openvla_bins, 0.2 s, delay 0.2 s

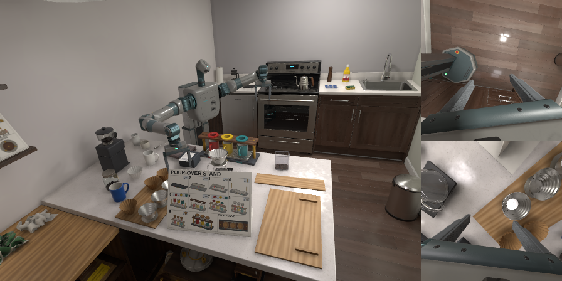R -192 170 1480, 10 88 46, -94 24 -25, 123. L 467 -370 2153, 9 89 44, 99 -5 -11, 104. Base. Camera 923, -10 -89 -45

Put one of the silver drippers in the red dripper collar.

118 139 120 128 128 128 245 128 128 128 128 128 128 208 128 128 128
